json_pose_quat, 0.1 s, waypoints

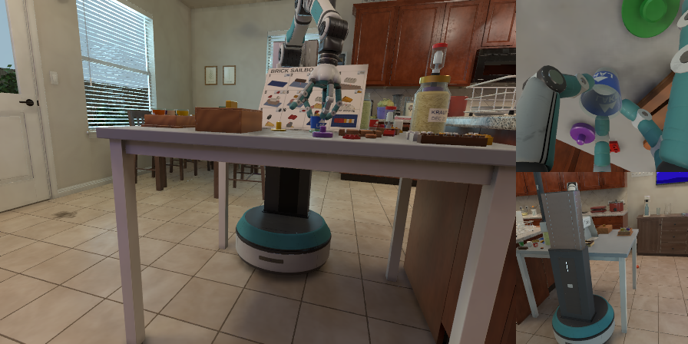R 712 228 903, 10 -10 -99, 41 91 -5, 41, tips 0 -27 147, 104 -34 137, 16 23 146, -18 25 147, -101 -33 139. Base. Camera 1585 298 888, -94 -28 -21, -30 95 3
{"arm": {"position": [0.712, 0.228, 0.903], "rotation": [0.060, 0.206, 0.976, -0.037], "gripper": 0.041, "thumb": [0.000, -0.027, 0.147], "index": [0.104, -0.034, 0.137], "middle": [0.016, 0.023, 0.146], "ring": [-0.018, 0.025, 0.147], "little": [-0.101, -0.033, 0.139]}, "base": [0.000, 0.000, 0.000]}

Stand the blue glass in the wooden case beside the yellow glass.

{"arm": {"position": [0.712, 0.228, 0.916], "rotation": [0.061, 0.206, 0.976, -0.034], "gripper": 0.027, "thumb": [0.000, -0.018, 0.143], "index": [0.101, -0.033, 0.139], "middle": [0.013, 0.017, 0.144], "ring": [-0.013, 0.018, 0.144]}}
